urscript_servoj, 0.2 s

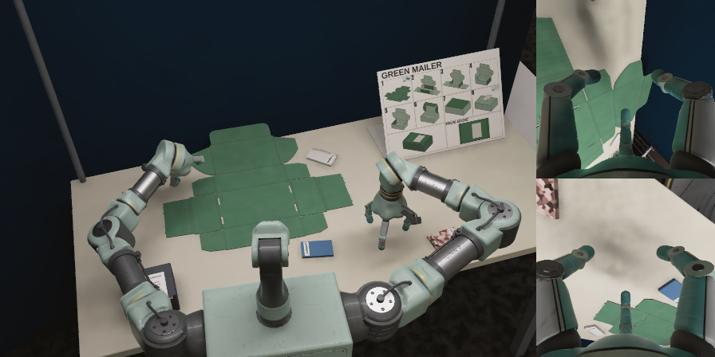R joints 98 67 -97 113 -122 108 98, 432 -363 78, 0 -1 -100, -6 100 -1, 97, tips 0 -56 146, 48 28 147, -49 28 147. L joints 81 27 -71 70 -150 79 54, 763 187 115, 65 -6 -76, 65 56 52, 80, tips 0 49 147, 42 -24 147, -41 -24 147. Torso joints 254. Base. Camera -640 55 1409, 71 -6 -70, -14 -99 -4
servoj([1.7070, 1.1614, -1.6881, 1.9682, -2.1335, 1.8912, 1.7063]) # right
rq_move(81) # right
set_thumb([0.000, -0.056, 0.146]) # right
set_index([0.048, 0.028, 0.147]) # right
set_middle([-0.049, 0.028, 0.147]) # right
servoj([1.4068, 0.4709, -1.2455, 1.2169, -2.6107, 1.3754, 0.9368]) # left
rq_move(111) # left
set_thumb([0.000, 0.049, 0.147]) # left
set_index([0.042, -0.024, 0.147]) # left
set_middle([-0.041, -0.024, 0.147]) # left
set_torso([0.254])
set_base([0.000, 0.000, 0.0000])

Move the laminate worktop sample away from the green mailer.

servoj([1.6592, 1.0134, -1.6200, 2.0528, -2.1323, 1.9064, 2.0034]) # right
rq_move(82) # right
set_index([0.049, 0.029, 0.147]) # right
servoj([1.4068, 0.4711, -1.2456, 1.2178, -2.6113, 1.3752, 0.9374]) # left
set_middle([-0.042, -0.024, 0.147]) # left
set_base([0.000, 0.000, -0.0001])
